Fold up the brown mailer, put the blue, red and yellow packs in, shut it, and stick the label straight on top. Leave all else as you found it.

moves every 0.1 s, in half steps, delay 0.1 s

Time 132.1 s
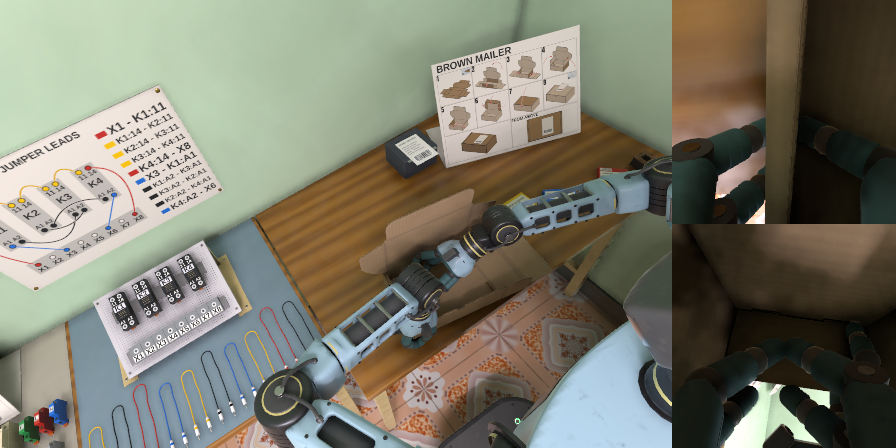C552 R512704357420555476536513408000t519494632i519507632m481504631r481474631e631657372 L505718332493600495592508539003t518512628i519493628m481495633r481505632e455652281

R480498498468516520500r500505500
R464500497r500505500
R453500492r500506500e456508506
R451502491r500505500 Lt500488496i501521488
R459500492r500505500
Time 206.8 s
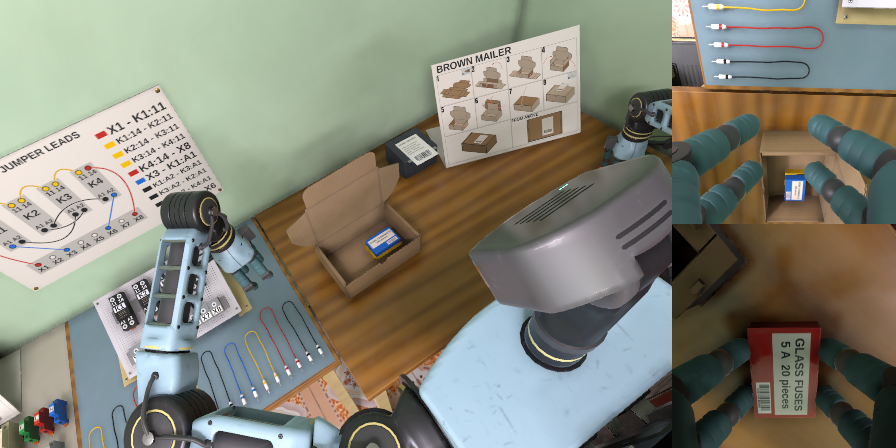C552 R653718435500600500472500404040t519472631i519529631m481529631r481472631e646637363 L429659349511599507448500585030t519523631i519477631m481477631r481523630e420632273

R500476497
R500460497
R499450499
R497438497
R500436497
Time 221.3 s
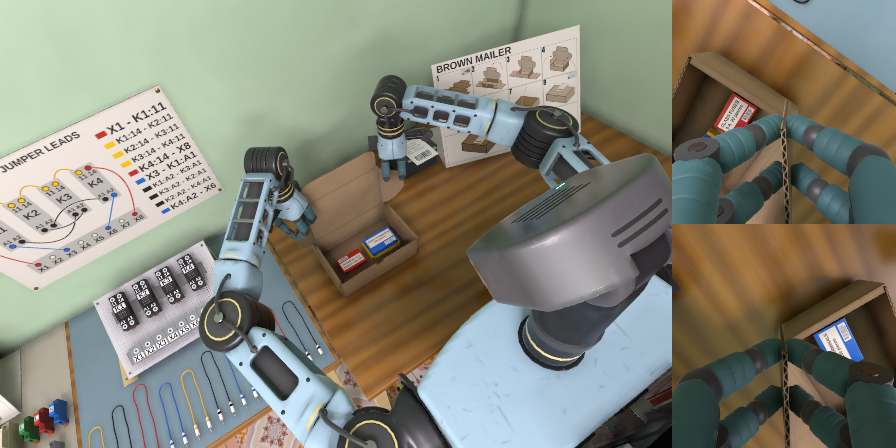C552 R504676419497600495489495401000t519494630i519507630m481507630r481494630e575634390 L447676385506600501408505538000t519507630i519494630m481497630r481511628e436635309

R486496471482614508500 L531498499496386480500
R485498475485602508500r500519489 L528498502499398483500
R486500479491582510500 L526500502505416488500
R492502479499564513500 L522502496511436494500
R503506476512538516500 L521508484520460502500m500523485r500487493
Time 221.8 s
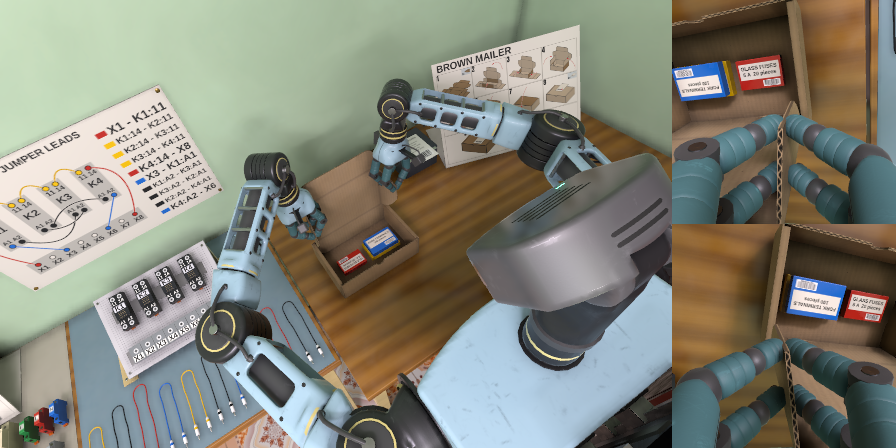C552 R501676413485598490422482440000t519494630i519507631m481508631r481495630e579638391 L454676385516598508410518460000t519507630i519494630m481496631r481509628e434638306

R516512468525520520500 L520512472529480510500
R525520461538506527500 L522522458541494521500
R530530452548502530500 L526530451548498528500
R530536452551498530500 L526538448551502530500
R531540455552496529500i500477486m500474484r500517490 L526540451549504532500
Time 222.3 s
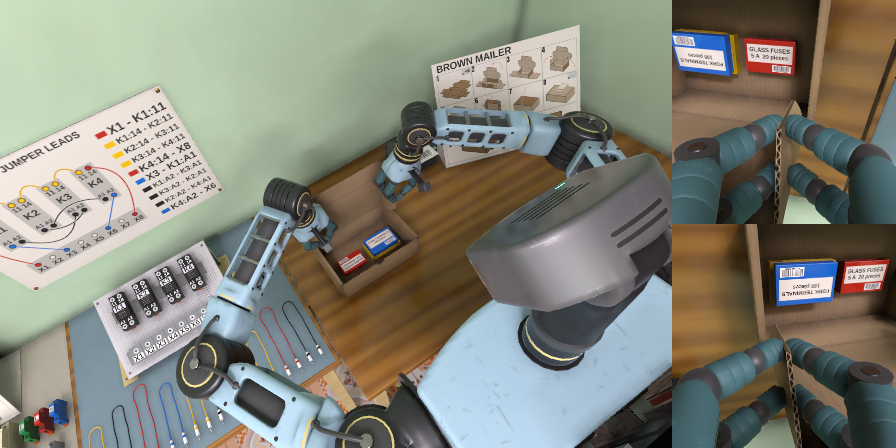C552 R503679407470594512416479450000t519494630i519507631m481509631r481495630e594642391 L458679380504594533416521450000t519507630i519493630m481495631r481509628e426642293

R527540462548492525500 L519540458542508531500m500524485r500488495
R524536471543490518500 L515536465535510530500
R517526478532490510500 L510528474525510523500
R512516487521492506500 L508518483516508515500
R507508493 L504510490
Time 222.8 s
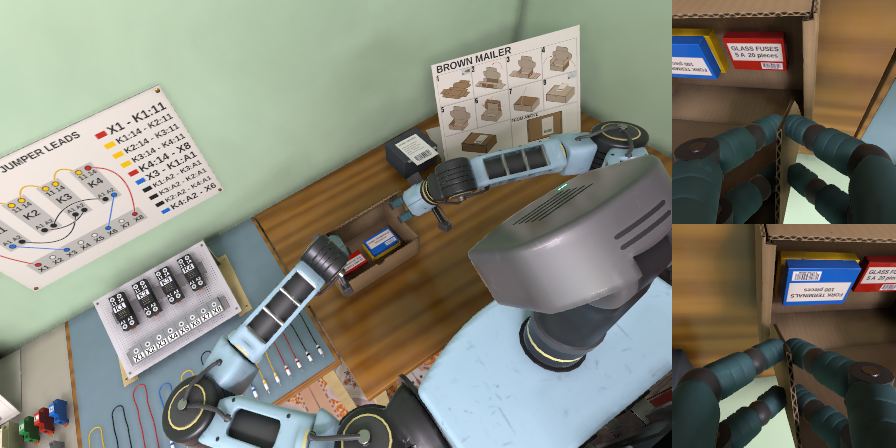C552 R507687400454579540422485439000t519494630i519507631m481509631r481495630e609647388 L462687373487579560409515461000t519507630i519493630m481495631r481509628e422647280

Rm500473483 L501506493503502503500
hold
hold
L500500497
L501498499
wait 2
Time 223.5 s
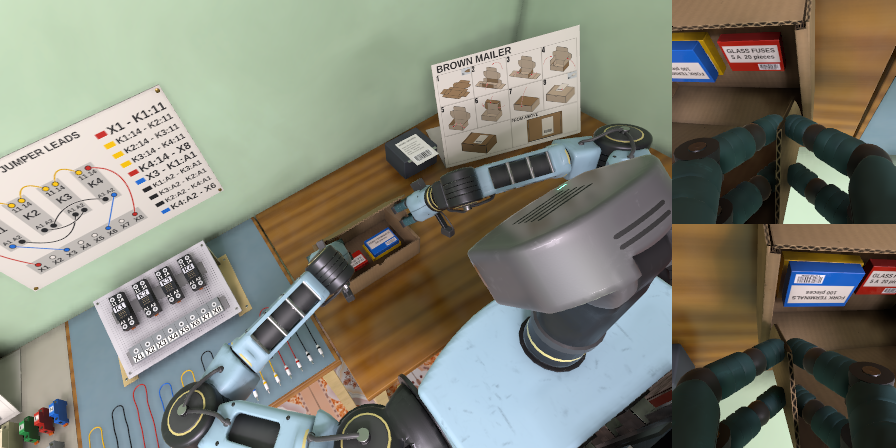C552 R508688399452577542423487437000t519494630i519507631m481508631r481495630e610648387 L462688372486577563408513463000t519507630i519493630m481495631r481509628e422648278

Ri500475485r500517491
Lm500525484r500488494
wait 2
Ri500476486m500472482
Lt500485493i500521488m500524485r500489495
Lt500493497i500511495m500512494r500495498
Rt500514493i500475485m500473483 Lt500501500i500499500m500499500r500501500
Lt500502500i500498500m500498500r500502500
Lt500504500i500496500m500496500r500504500
Rm500472482r500517491 Lt500509500i500491500m500488499r500510501
Lt500510500i500491500m500487499r500509502
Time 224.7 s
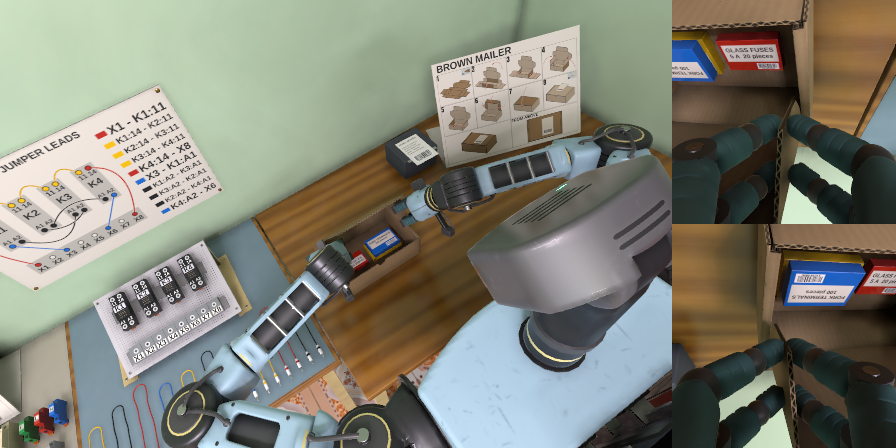C552 R508688399452577542423487437000t519494630i519507631m481508631r481494630e610648387 L462688372486577562408513463003t519510630i519491631m481492631r481511628e422648278

Lt500508500m500491500r500504502
Lt500503500m500497500
hold
Lt500499500
L508490486499502501500
L517478461494504503500
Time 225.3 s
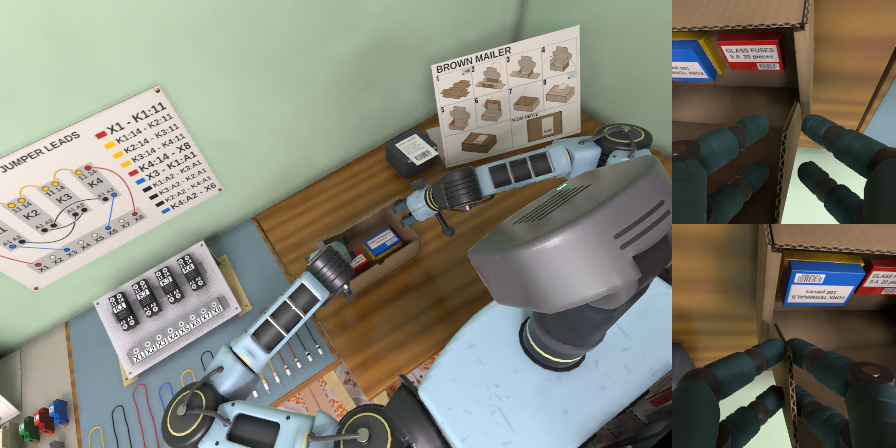C552 R508688399452577542423487437000t519494630i519507631m481508631r481494630e610648387 L462688372486577563408513463021t519519631i519482631m481482631r481518631e422648278

L511460434487508502500
L491446413480512501500r500501500
L497434421474524511500
L529428445470544527500
L567426474469562540500e512452582
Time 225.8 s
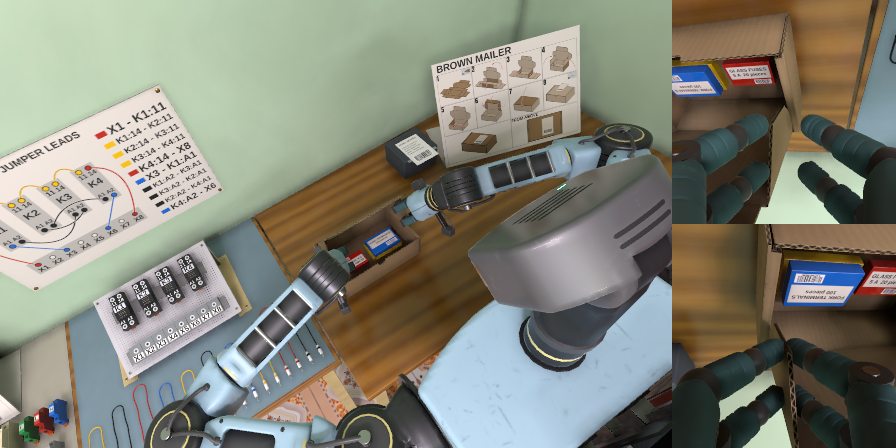C552 R508688399452577542423487437000t519494630i519507631m481507631r481494630e610648387 L463679359488582556405508469020t519518631i519482631m481482631r481518631e420643271

L589426495471572547500e523446614
Re500500500 L591430510471574547500e538442624
L585436526471576547500e548444623
L574442546469578542500e560442615
L565448562469578540500e567448605
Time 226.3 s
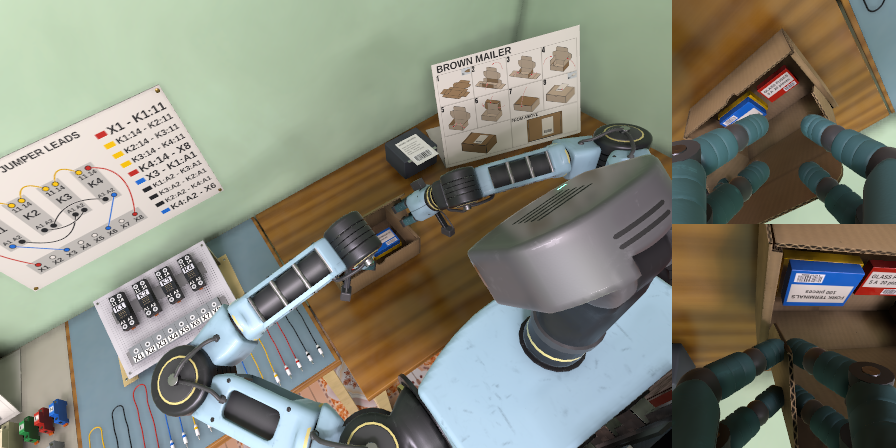C552 R508688399452577542423487437000t519494630i519507631m481507631r481494630e610648387 L479664358486589544405475519020t519518631i519482631m481482631r481518631e425632292

L555456573470576535500
L547466573474570531500
L537476566478560524500
L528484555482550519500
L517492537489534512500
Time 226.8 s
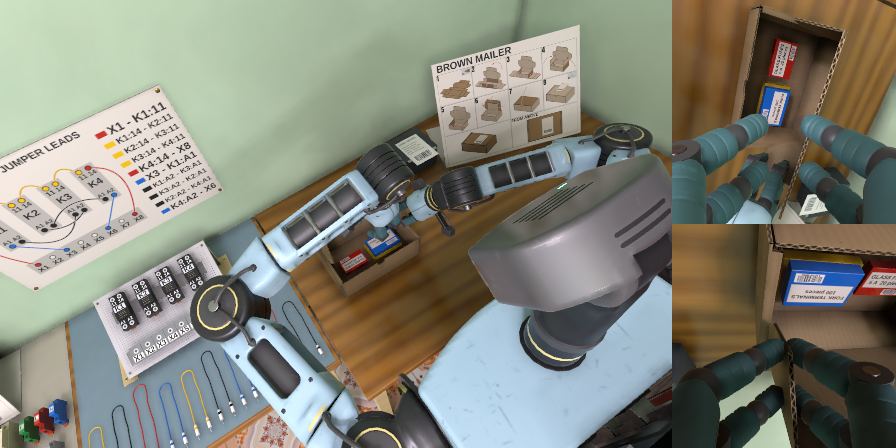C552 R508688399452577542423487437000t519494630i519507631m481507631r481494630e610648387 L490656372483593532438465570020t519518631i519482631m481482631r481518631e440622311

Rm500472481r500517491 L509496519495518506500
hold
hold
hold
hold
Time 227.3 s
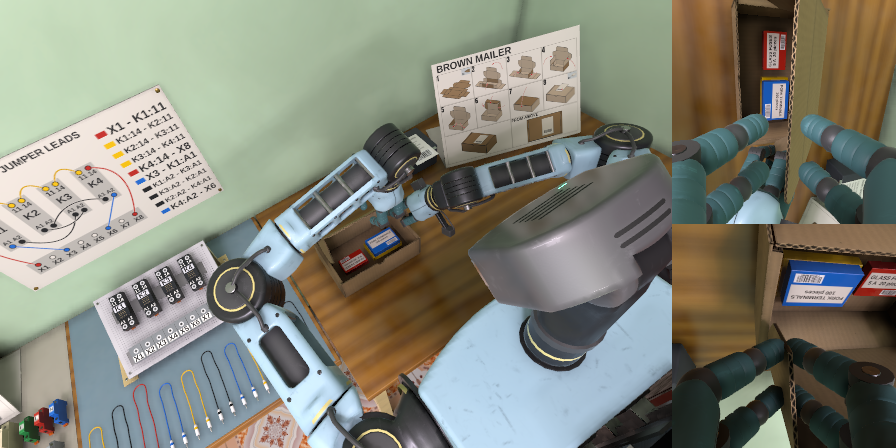C552 R508688399452577542423487437000t519494630i519507631m481507631r481494631e610648387 L493655377482594529452466581020t519518631i519482631m481482631r481518631e444621315

hold
L497500497
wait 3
L500500497
L496508499500504500500t500496500i500504500m500504500r500496500
L494516500500508500500
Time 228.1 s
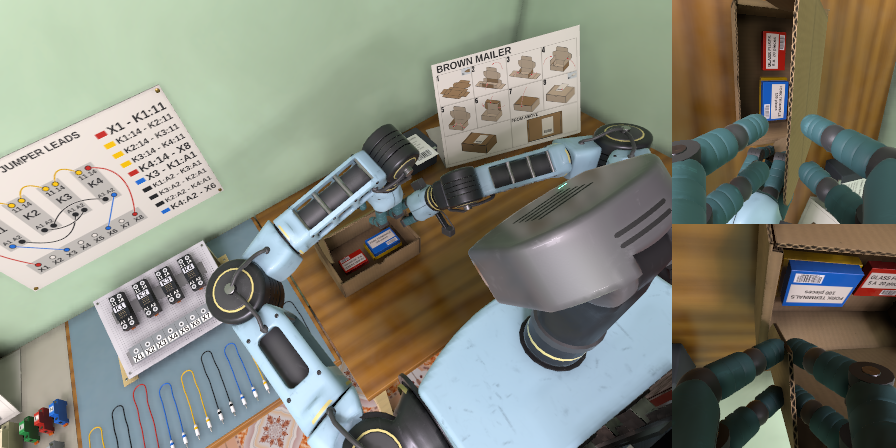C552 R508688399452577542423487437000t519494630i519507631m481507631r481494631e610648387 L492655377482594529452466581020t519518631i519482631m481482631r481518631e444621315

L490520505i500504500m500504500
L490522507t500496500i500504500m500504500r500496500
L493520510i500504500m500504500r500496500
L493518510t500496500i500504500m500504500r500496500
L496512507t500496500i500504500m500504500r500496500
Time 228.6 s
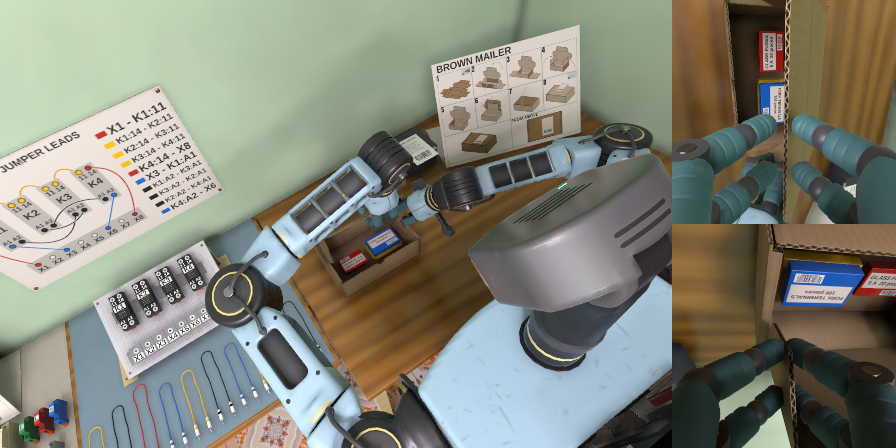C552 R508688399452577542423487437000t519494630i519507631m481507631r481494631e610648387 L491659379483594529454466582008t519512631i519488631m481488631r481513631e443623314

Li500504500m500504500r500496500
L499502499t500496500i500504500m500504500r500496500
L500500497t500496500i500504500m500505500r500496500
Lt499500500i500501500m500501500r500499500
Rm500472480r500517492 Lt500497498i500506497m500506497r500495497
Lt500494497i500511495m500511494r500490495
Lt500492496i500512494m500513493r500488494
Ri500474484m500473481 Lm500512494
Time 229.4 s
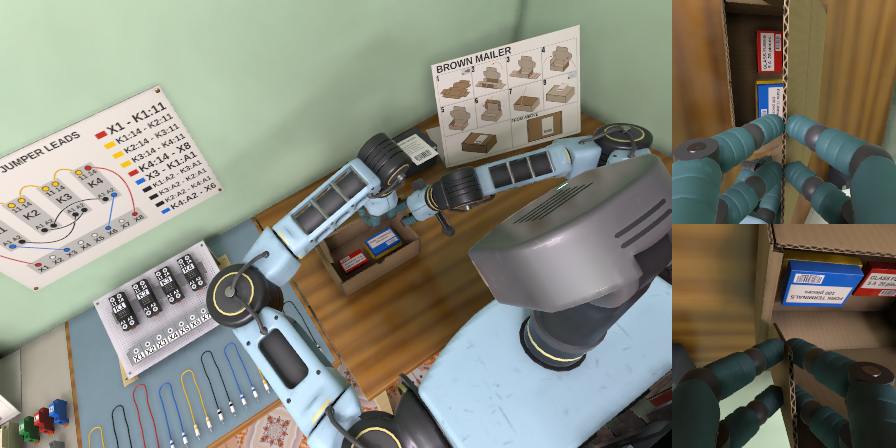C552 R508688399452577542423487437000t519494630i519507631m481507631r481493631e610648387 L490661380483594530455466582000t518508630i519493631m481493631r481508630e443624315

Rt500510496i500480489m500479487r500513494
Rt500504499i500493497m500492496r500505498
Rt500499500i500501500m500501500r500499500
Rt500497500i500503500m500503500r500497500
Rt500495500i500505500m500504500r500495500
Rt500484500i500515499m500515499r500484499
Ri500513500m500514500r500486500
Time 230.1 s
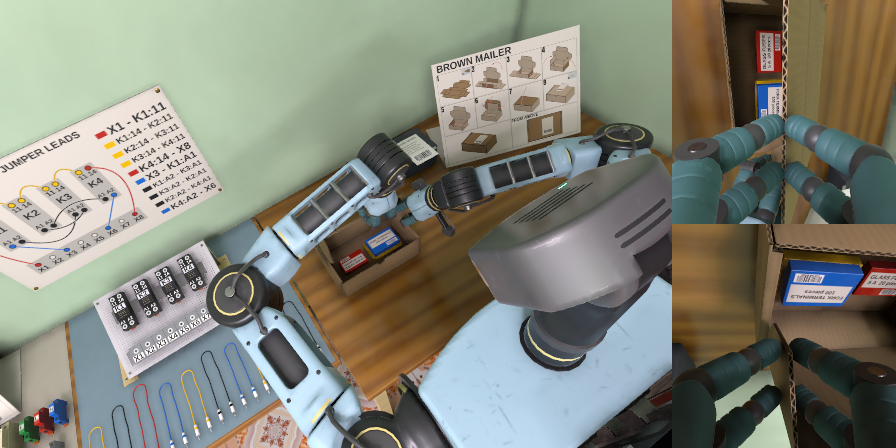C552 R508688399452577542423487437006t519490630i519512631m481511631r481489631e610648387 L490661380483594530454466582000t518508630i519493631m481493630r481508630e443624315

Rt500490500m500510500
hold
Rt500499501i500501500r500499500
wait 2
R503496494
R516484474500500497500
R535468453500500492500
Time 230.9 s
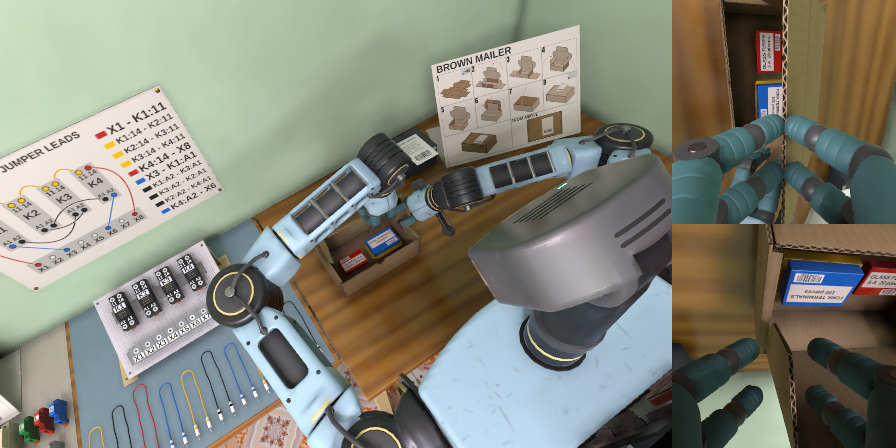C552 R508688399452577542424487437030t519477631i519523631m481523631r481477631e610648387 L490661380483594530454466582000t518508630i519493631m481493630r481508630e443624315

R566454463495490485500
R583450492493476478500
R568462535500450470500
R532480562510426468500
R496494578520408469500
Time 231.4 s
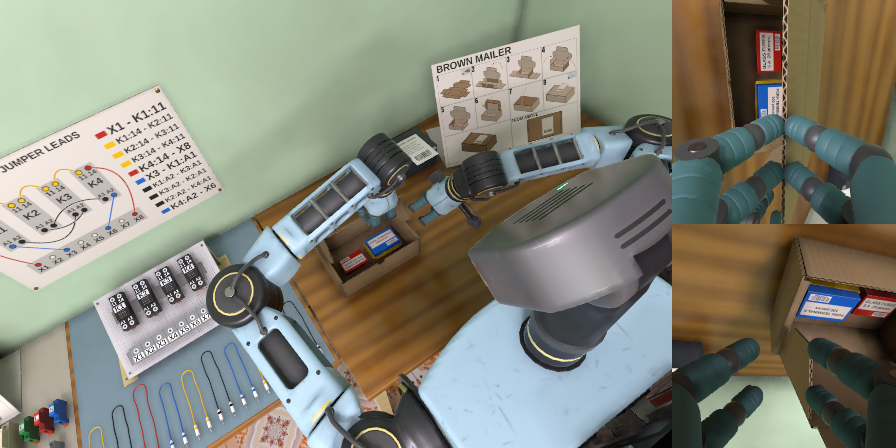C552 R521680396456583535431494428030t519477631i519523631m481523631r481477631e620642384 L490661380483594530454466582000t518508630i519493631m481493630r481508630e443624315

R475502580524400473500
R462504577527398479500
R452506573529398483500e446502524
R443510565531398487500e433504526
R435514559532398492500e422504526
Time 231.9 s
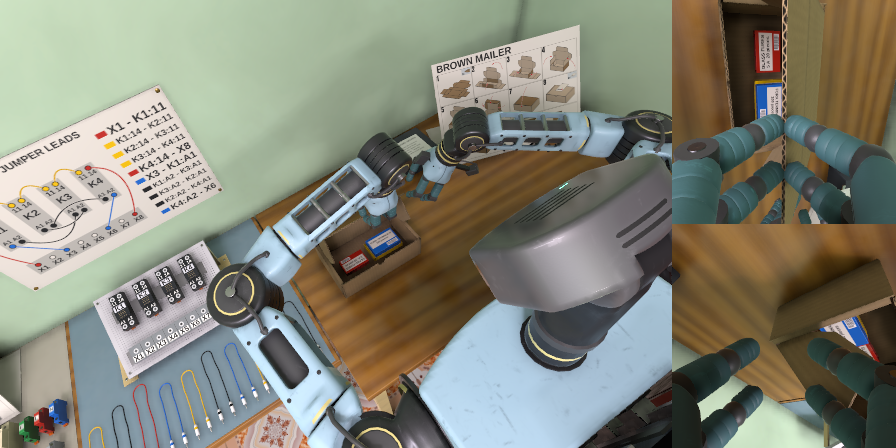C552 R517680412454587517496517401030t519477631i519523631m481523631r481477631e616641386 L490660380483594530454466582000t518508630i519493631m481493630r481508630e443624315

R427518550532398494500
R420522543534398499500
R414528532534400501500
R408532524536400506500 L498502496
R406538514537400510500 L504510487504500501500
